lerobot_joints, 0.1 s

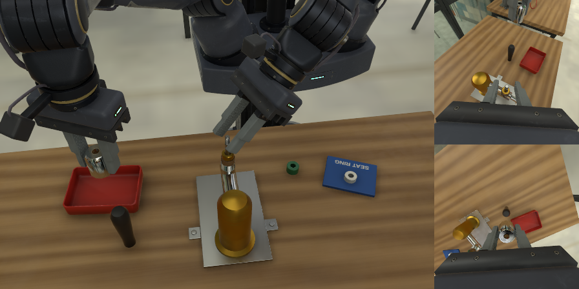R joints 36 50 69 43 -69 107 -154, 570 -427 227, 0 0 -100, -46 -89 0, 35. L joints -41 51 -6 75 26 32 126, 519 -232 184, 23 -66 -72, -94 -33 0, 34. Torso joints 456. Camera 973 -305 658, -68 8 -73, 16 99 -4
{"right_j1.pos": 36.3, "right_j2.pos": 49.8, "right_j3.pos": 68.8, "right_j4.pos": 43.0, "right_j5.pos": -69.1, "right_j6.pos": 107.0, "right_j7.pos": -153.6, "right_grip.pos": 32, "left_j1.pos": -41.4, "left_j2.pos": 50.6, "left_j3.pos": -6.0, "left_j4.pos": 75.3, "left_j5.pos": 25.5, "left_j6.pos": 31.9, "left_j7.pos": 126.1, "left_grip.pos": 31, "t1.pos": 456.1}

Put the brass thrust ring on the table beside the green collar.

{"right_j1.pos": 36.3, "right_j2.pos": 49.8, "right_j3.pos": 68.9, "right_j4.pos": 43.0, "right_j5.pos": -69.1, "right_j6.pos": 107.0, "right_j7.pos": -153.6, "right_grip.pos": 23, "left_j1.pos": -39.6, "left_j2.pos": 52.3, "left_j3.pos": -4.3, "left_j4.pos": 77.4, "left_j5.pos": 26.6, "left_j6.pos": 28.3, "left_j7.pos": 123.3, "left_grip.pos": 31, "t1.pos": 456.2}
